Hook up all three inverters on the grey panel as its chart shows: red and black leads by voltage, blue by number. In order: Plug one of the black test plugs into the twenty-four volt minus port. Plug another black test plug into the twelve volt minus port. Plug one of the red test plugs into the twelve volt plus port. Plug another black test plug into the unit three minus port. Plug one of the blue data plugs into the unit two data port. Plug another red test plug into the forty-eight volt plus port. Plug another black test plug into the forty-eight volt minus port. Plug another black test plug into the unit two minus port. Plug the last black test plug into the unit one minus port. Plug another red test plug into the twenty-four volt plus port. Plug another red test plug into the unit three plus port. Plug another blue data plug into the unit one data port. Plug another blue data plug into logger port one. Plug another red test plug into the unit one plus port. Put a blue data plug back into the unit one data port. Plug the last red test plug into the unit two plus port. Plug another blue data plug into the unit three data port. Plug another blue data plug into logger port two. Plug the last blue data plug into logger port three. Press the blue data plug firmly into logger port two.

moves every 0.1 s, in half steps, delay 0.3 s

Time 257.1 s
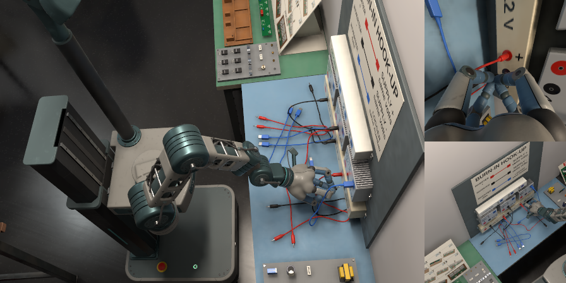C560 R540821380581559496539443428007t500484654i509500651m500510652r488500653e446726373

Ri490500495m500489495r513500493
R504498501502504507500
R510494501504510522500
R514490502504512528500t500510495i488500493m500486492r516500491
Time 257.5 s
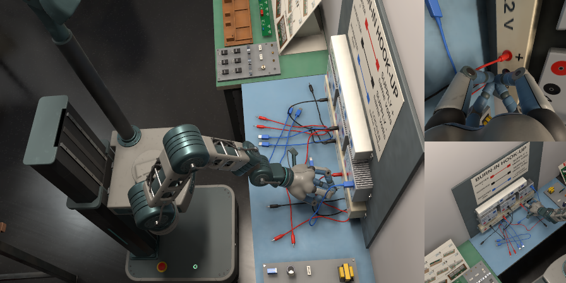C560 R540821380581559496539443428006t500485654i509500652m500510652r488500654e446726373

R511492502502508521500i487500492
R510496501501504511500i488500493m500487492r515500491
R508500500t500509496i490500494m500488493r514500492
R510498501500502508500
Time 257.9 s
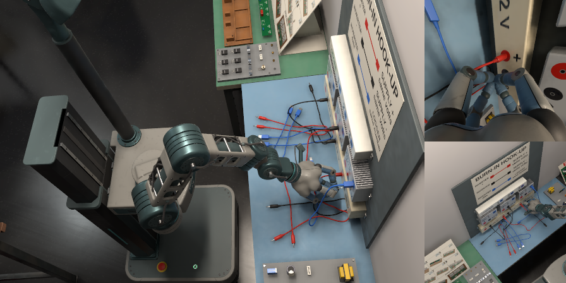C560 R542820380570571493542450424006t500485654i509500652m500510653r488500654e447724373

R507492501501502520500
R508488500503500530500t500511494i487500492m500486491r517500490
R508488500504500534500
R508486500504500525500t500514492i483500489m500482488r521500486
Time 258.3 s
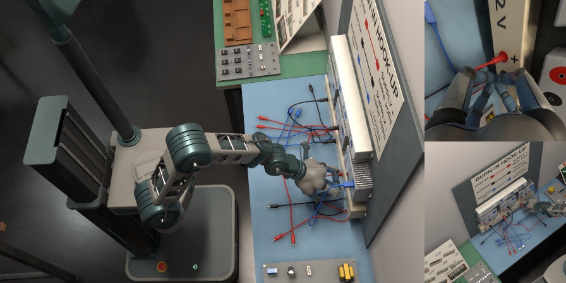C560 R543820380564576492545454423006t500485655i509500652m500510653r488500654e449724373

R507484504502500513500t500517490i479500485m500478484r525500482
R506486503t500520488i476500482m500474481r529500479
R506492500t500522486i473500478m500471477r532500475
R507498498t500525483i470500474m500468473r535500470
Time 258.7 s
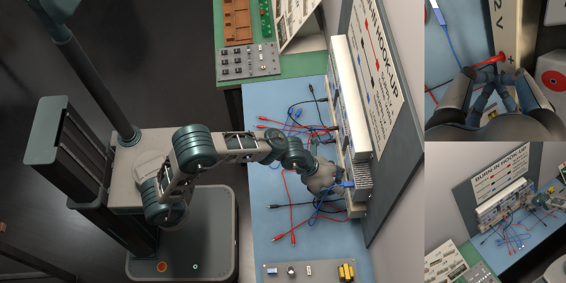C560 R544818380549587494552465422006t500485655i508500652m500510653r488500654e452723372

hold
R506500503501500496500i470500475
R504498504500500492500
R507498504499498489500
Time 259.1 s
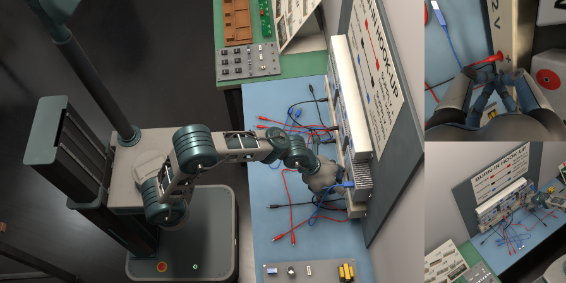C560 R544817380549587494553465422005t500485655i507500652m500509652r488500654e452723372

R506496503499498489500
R504498501499500489500
R504496501499500489500
R504496501498500490500
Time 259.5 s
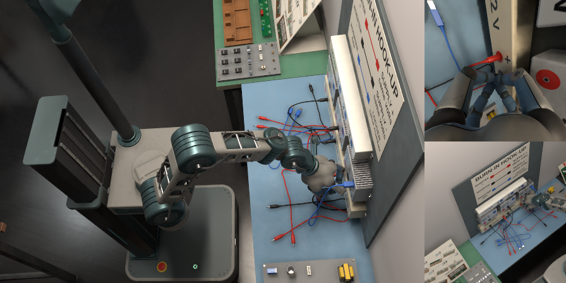C560 R544817380553584494551462423005t500485655i507500652m500509652r488500654e451723372

hold
hold
hold
R508498500
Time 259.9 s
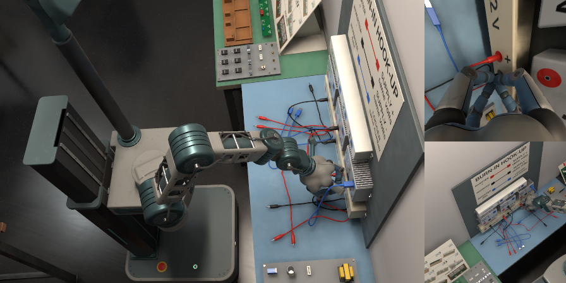C560 R544817380557582493549459423005t500485655i507500652m500509652r488500654e450723372

R510498501
R511496502
Rt500524483i471500475m500469474r535500471
R511496502501500496500t500518489i480500485m500477483r526500481
Rt500503498i499500499m500497498r506500496
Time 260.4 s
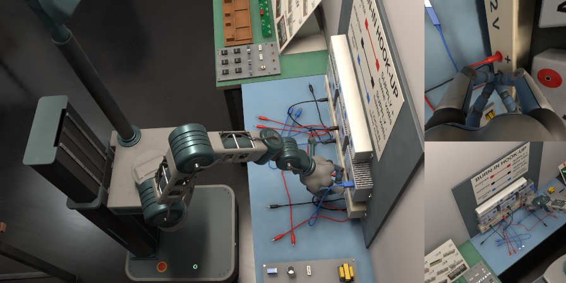C560 R544817380557582493549459423005t500485655i507500652m500509652r488500654e450723372

Rt500493502i514500505m500512504r490500502
Rt500491503i515500506m500514505r488500504
Rt500490504i514500505r486500504
R504500501t500493503i514500504r491500503
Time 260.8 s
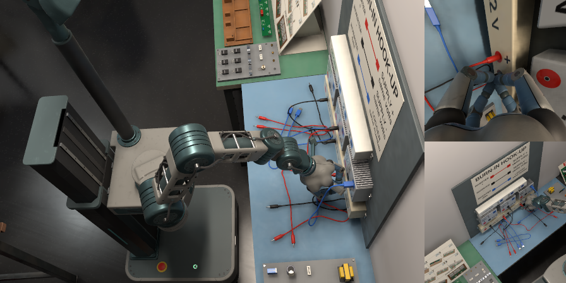C560 R545817380557582493549459423007t500485655i509500652m500511653r487500654e450723372

Rt500498501i513500504r498500501
R503500503501500496500t500501499i514500504r501500500
R493504502500496476500t500502499i515500504m500503501
R483512501499490453500i516500505m500504501
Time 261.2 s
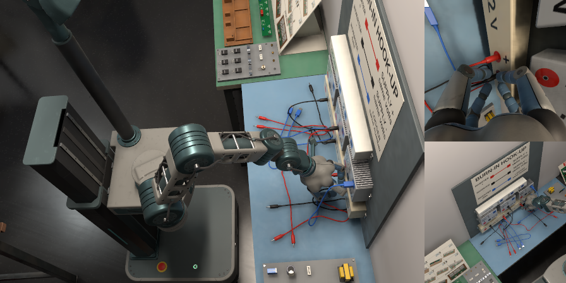C560 R545817380558581493549459423028t500474658i516500655m500521657r475500658e450723372

R476518500498488436500i515500505m500502501e473528508
R472522498497488427500i511500503e494558527
R469522499497488427500i504500502m500499500
R472522504497488429500i494500499
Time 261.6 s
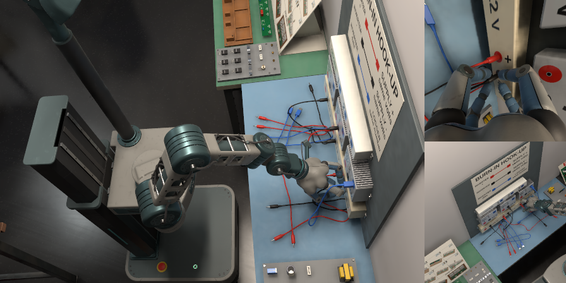C560 R543818380575566496542448425029t500476658i527500658m500524658r476500658e445725372

R480518507496490451500i491500498
R489510506497494476500t500502500i491500498m500497500r503500500
Rt500505500i491500498m500494500r506500500
R504502501t500505500i492500499
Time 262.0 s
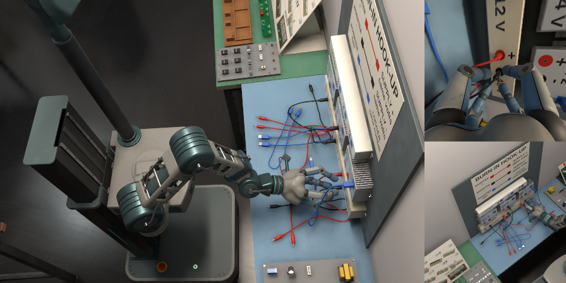C560 R539822380597523502518432429028t500476657i530500660m500524658r476500658e448745381

R503500500t500505500m500494500r506500500
R503498500t500505500i495500500m500494500r506500500
Rt500505500i495500500m500494500r506500500
Rt500505500i495500500m500494500r506500500
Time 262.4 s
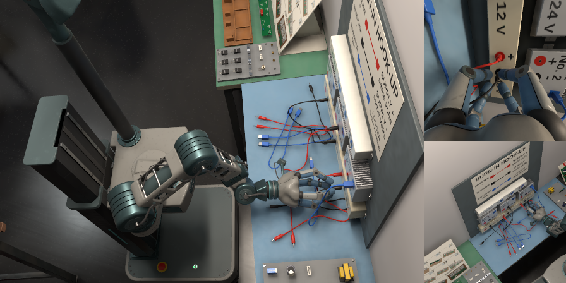C560 R538822381598517503514431430019t500481658i520500658m500519658r481500658e448748382

R501500499t500505500i495500500m500494500r506500500
R503498500t500505500i495500500m500494500r506500500
Rt500506500i495500500m500499499r507500499
R501498501t500501500i494500500r508500499
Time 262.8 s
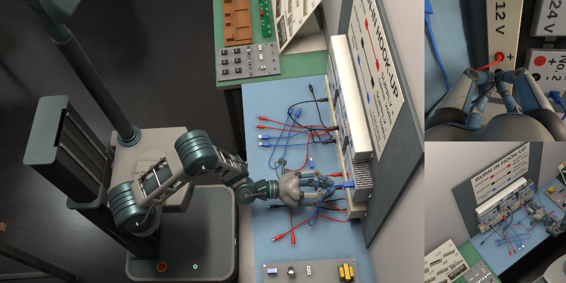C560 R539821381598517503514430430007t500487658i515500658m500513658r487500658e448747381

R509498502t500504498i496500498m500494497r506500497
R517500502t500516491i478500486m500474486r525500485
R520500502t500527482i463500471m500460471r539500468
R523500502t500532475i456500460m500454459r546500457
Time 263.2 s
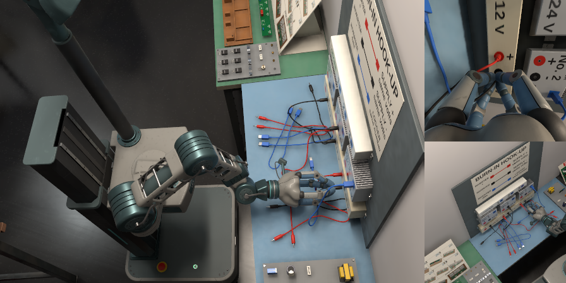C560 R539821380598517503514430430004t500489659i512500659m500512658r490500660e448747381

R524500503t500532476
R524502503m500455460
Ri457500461
hold
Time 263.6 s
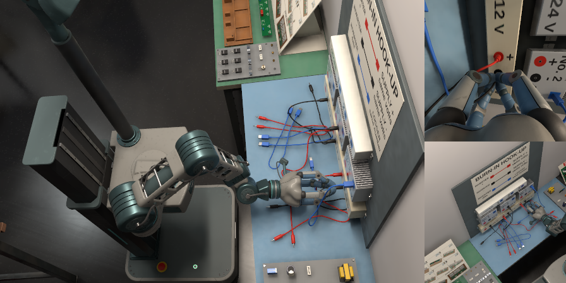C560 R541821380598517503514430430000t500491657i510500658m500509657r493500658e450747381

hold
R511500502
R504500501t500531477i457500462m500456461r544500460
R501500501t500521484i468500474m500467474r532500472
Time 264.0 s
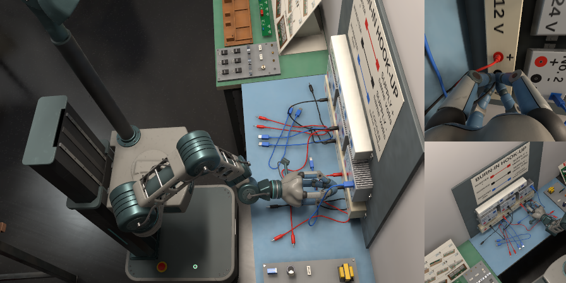C560 R541821380598517503514430430000t500491657i510500658m500509657r493500658e450747381

R499500501t500502495i491500492m500492492r507500491
R494498503t500488499i510500499m500512499r487500498
R490496502500500503500t500494501i505500501m500507501r492500500
R482488499499500516500t500484502i517500502m500518502r481500501
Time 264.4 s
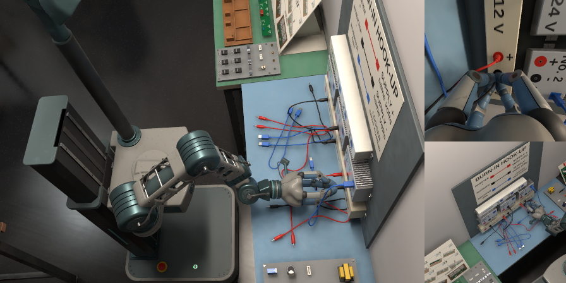C560 R541821380598517503514430430000t500490657i511500657m500509657r492500657e449747381

R479480500498500528500t500490501i512500501m500512501r487500501
R477480501493498526500i509500500m500509500r491500500
R473482503487496518500t500498500i503500500m500503500
R468480503474490517500
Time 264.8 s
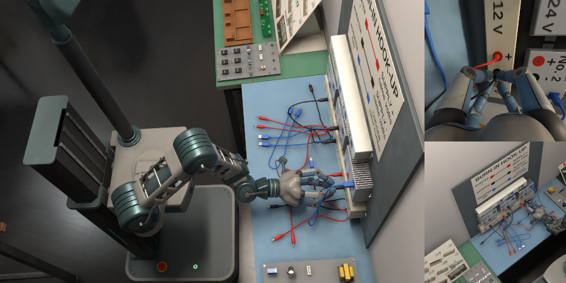C560 R538819380596527503521432430029t500476657i524500658m500523657r476500657e448738379

R461476505460484520500
R455480511446474529500r501500501e436440466
R452486514435466536500e420450460
R455494516430454541500e429464462
